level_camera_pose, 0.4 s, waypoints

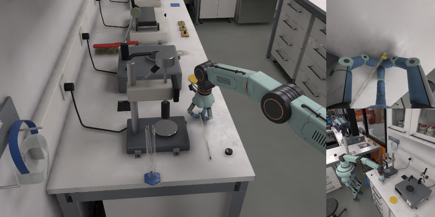R 168 838 1013, 0 100 7, 100 -1 5, 11, tips 0 -17 132, 10 7 130, -9 6 131. Camera 1740, 0 61 79, 100 1 0
R542709503500600507600499505011t500500500i500500500m500500500

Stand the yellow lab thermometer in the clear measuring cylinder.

R542704503500600507600499505006t500502499i499499499m501498499
